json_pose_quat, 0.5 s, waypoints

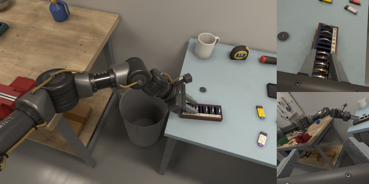R 440 -92 232, 14 99 -7, 93 -15 -34, 110. L 763 363 40, 64 -42 -64, -55 -84 0, 31. Camera 412 110 708, 24 51 -83, 89 -45 -2
{"right": {"position": [0.440, -0.092, 0.232], "rotation": [0.530, -0.626, -0.379, -0.429], "gripper": 0.110}, "left": {"position": [0.763, 0.363, 0.040], "rotation": [0.121, 0.868, -0.258, 0.406], "gripper": 0.031}}

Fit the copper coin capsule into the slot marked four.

{"left": {"position": [0.763, 0.363, 0.041], "gripper": 0.042}}
